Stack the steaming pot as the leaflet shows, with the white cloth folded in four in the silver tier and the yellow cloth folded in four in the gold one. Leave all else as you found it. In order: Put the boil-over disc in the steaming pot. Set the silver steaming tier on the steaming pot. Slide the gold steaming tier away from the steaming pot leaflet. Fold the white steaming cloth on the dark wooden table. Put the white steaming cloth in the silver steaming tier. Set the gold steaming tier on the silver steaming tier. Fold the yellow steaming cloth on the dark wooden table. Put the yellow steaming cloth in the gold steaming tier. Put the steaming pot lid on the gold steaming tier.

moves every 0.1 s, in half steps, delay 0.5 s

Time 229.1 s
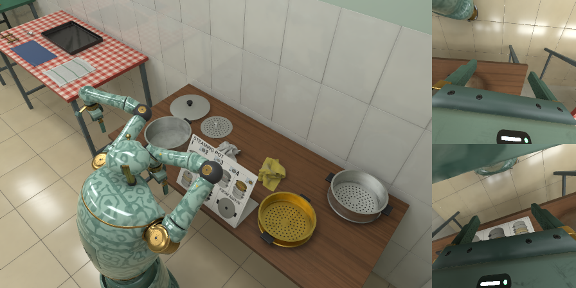C546 R433817488500600500437501577110e495752455 L340808582500600500436500577110e408772566

hold
R498496498 L500496498
R498488498e498490496 L498488498e498490496
R498480498e494480494 L498480498e496480494
R498472498e493470490 L498470498e495472490
R498462498e491462487 L498462498e495466488
R498454500502500498500e489456485 L498456498502500498500e493458486
R498448498e489456483 L498450498e493452484
R500454498e491460483 L498454498500500500500e495458486
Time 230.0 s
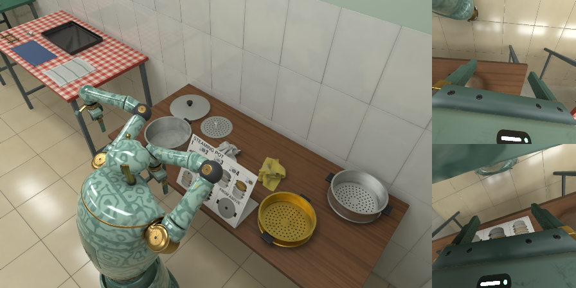C546 R433815488500600500437501578110e495751454 L340807582500600500436500577110e408771566

R502466500e493466488 L500464498e497468488
R500468500e493466490 L500466500e497470490
R498464498e493464490 L500464500e495468490
R498460498e493462490 L500462498e495464488
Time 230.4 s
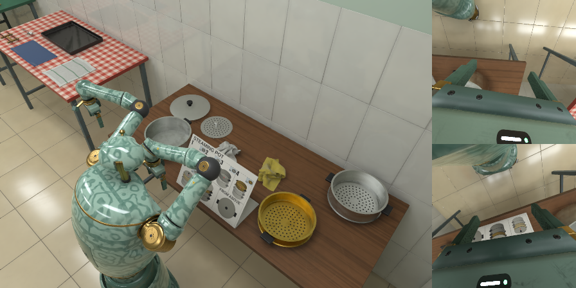C546 R432806488501600500437501577110e493743452 L339798582501600501436500577110e407763563

R500458498e491458487 L500460498e495462488
R500462500e491460487 L500460500e495462488
R500466500e492466492 L500466500e495468490
R500464500e492464492 L500464498e495466490
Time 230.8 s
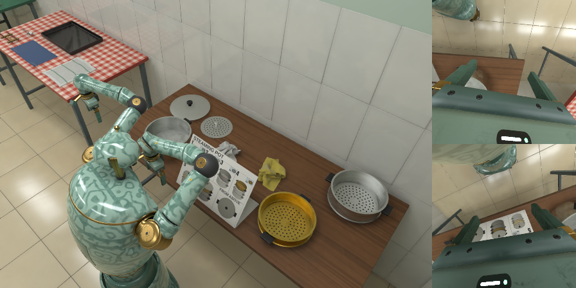C546 R432798488501600500437501577110e491734449 L339789582500600501436500577110e406755560

R500458500e493458490 L500458498e495460488
R500454498e491456487 L500454498e495458488
R500458498e493460490 L500458500e495462490
R500464500e494464492 L500464500e494466492
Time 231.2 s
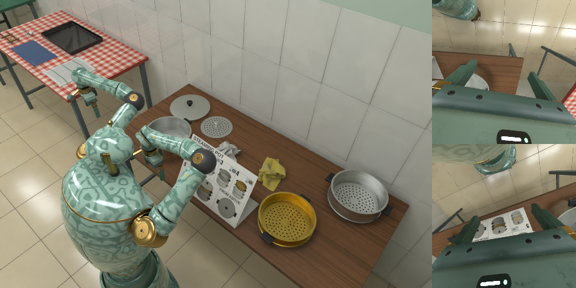C546 R432789488501600500437500577110e489725446 L339780582500600501436500577110e405746558

R500464500e492462492 L500462500e494464492
R500462500e492462492 L500462498e494464492
R500462498e494464494 L500462498e496464492
R500460498e494462494 L500460500e494462492
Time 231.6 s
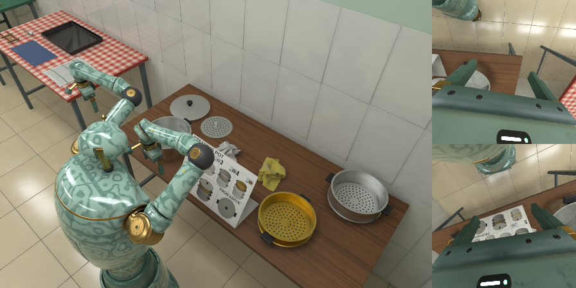C546 R432780488501600500437500577110e487716443 L339771582500600501436500577110e404738555

R500458500e492458492 L500458500e494462492
R500460500e492460494 L500460500e496462492
R500462500e494462494 L500462500e496464492
R500462500e494462494 L500462500e496464494
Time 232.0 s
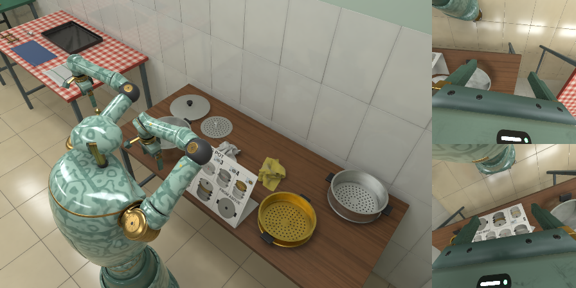C546 R432772488501600500437501577110e486708442 L339763582500600501436500577110e403730553

R500464500e496464496 L500462500e496466494
R500468500e498466498 L500468498498500500500e498470494
R500478500498500502500e498474498 L500478498e500480496
R500488500e498486498 L500488500500500500500e500490500
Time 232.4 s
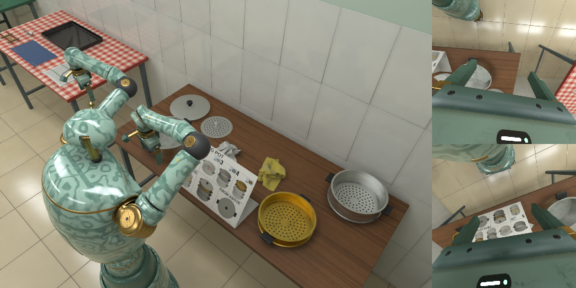C546 R432763488501600500437500577110e485699440 L339754582500600501436500577110e402722551

R502496500500500500500e500498500 Le502496498
hold
hold
hold
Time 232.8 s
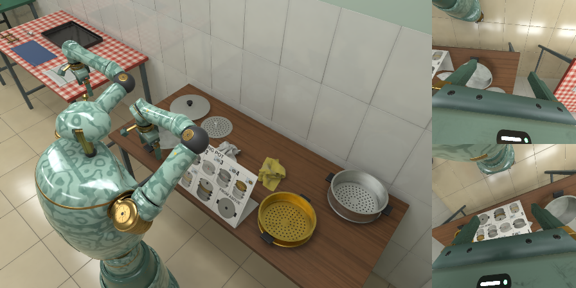C546 R433755488501600500437500577110e484691439 L340747582500600500436500577110e401714550

L500498500 E495500
E476499
E445497
E412495
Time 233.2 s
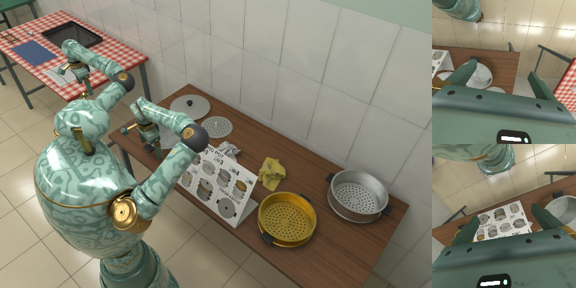C546 R433755488500600499437501577110e484690439 L340746582500600500436500577110e401713550

E385493
E371493
L499498498 E370493
E384494
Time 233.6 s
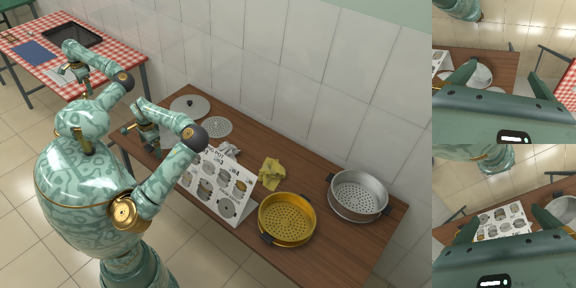C546 R433755488500600499437501577110e484690439 L340746583500600500436500577110e401713550

E411495
E446497
hold
hold
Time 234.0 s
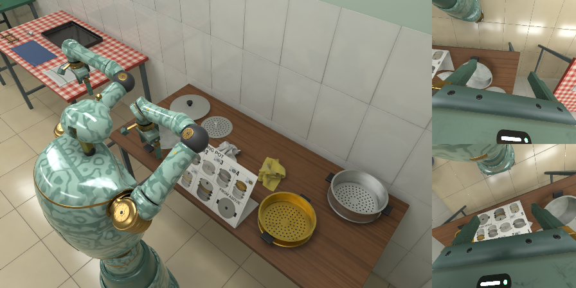C546 R433755488500600499437501577110e484690439 L340746582500600500436500577110e401713550

hold
hold
hold
hold
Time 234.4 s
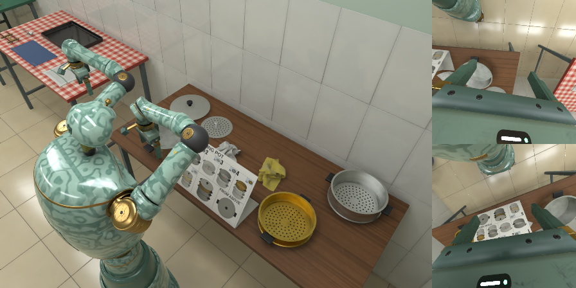C546 R433755488500600500437501577110e484690439 L340746582500600500436500577110e401713549

hold
R498500499
R493500499500500503500
R487500500501498508500e503500497
R482500500501498514500e503500497
R474500500502500517500e504500495
R469500500503500521500e505500494
R462498502502500525500e508502494
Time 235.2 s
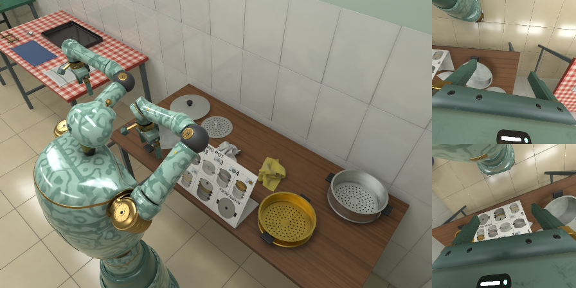C546 R433755488500600500437500577110e484690439 L340746582500600500436500577110e401713549

R456494503503500531500e508504494
R451488506505502535500e510504490
R448482509508506538500e513506490
R446476515508510543500e513506490
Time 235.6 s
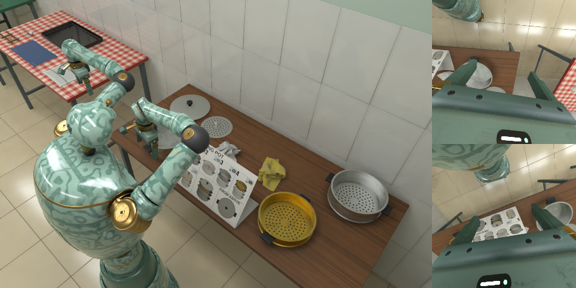C546 R428755489489599501437492577110e484690438 L340746582500600500436500577110e401713549

R445468519509514546500e513508490
R449458528509518549500e513506487
R455450536510524550500e513506487
R465442546512530551500e516508487
